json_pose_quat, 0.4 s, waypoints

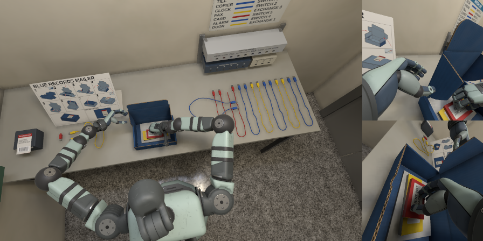R 486 7 903, 1 2 -100, 51 86 2, 30, tips 13 18 105, 18 61 105, 3 61 105, -11 61 102. L 572 154 1011, -12 -88 -46, -99 13 0, 37, tips 12 -12 105, 18 -62 105, 4 -61 105, -10 -61 102. Base. Camera 96 -68 2084, 35 -7 -94, -19 -98 0
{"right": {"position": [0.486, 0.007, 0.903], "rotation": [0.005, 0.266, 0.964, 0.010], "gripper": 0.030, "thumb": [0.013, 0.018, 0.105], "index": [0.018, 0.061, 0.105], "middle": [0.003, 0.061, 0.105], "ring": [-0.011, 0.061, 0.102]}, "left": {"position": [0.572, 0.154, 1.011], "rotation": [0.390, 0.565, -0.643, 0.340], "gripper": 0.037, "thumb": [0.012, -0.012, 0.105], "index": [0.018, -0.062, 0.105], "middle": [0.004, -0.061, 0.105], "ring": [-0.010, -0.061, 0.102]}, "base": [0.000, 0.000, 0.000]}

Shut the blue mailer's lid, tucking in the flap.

{"right": {"position": [0.485, 0.006, 0.893], "rotation": [0.004, 0.267, 0.964, 0.011], "gripper": 0.026, "thumb": [0.013, 0.022, 0.105], "middle": [0.004, 0.061, 0.105]}, "left": {"position": [0.572, 0.171, 1.010], "rotation": [0.391, 0.565, -0.643, 0.339], "gripper": 0.030, "thumb": [0.012, -0.018, 0.105], "index": [0.018, -0.061, 0.105]}}
